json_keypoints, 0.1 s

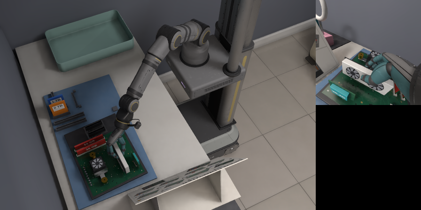R 600 365 95, -3 50 -87, 100 6 0, 13, tips 12 27 104, 20 53 105, 5 52 105. Base. Camera 723 1065 1398, -23 -54 -81, -91 42 -2
{"arm": {"points": [603.5, 304.8, 199.0, 583.7, 363.8, 95.0, 617.1, 365.7, 95.1], "thumb": [12.3, 26.5, 104.0], "index": [19.6, 52.6, 104.8], "middle": [4.7, 52.4, 104.8]}, "base": [0.0, 0.0, 0.000]}

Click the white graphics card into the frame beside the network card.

{"arm": {"points": [603.6, 304.6, 199.7, 590.5, 363.9, 95.7, 610.5, 365.0, 95.8], "thumb": [14.1, 48.7, 95.0], "index": [18.1, 42.3, 101.1], "middle": [4.5, 42.2, 100.1]}, "base": [0.0, 0.1, 0.000]}
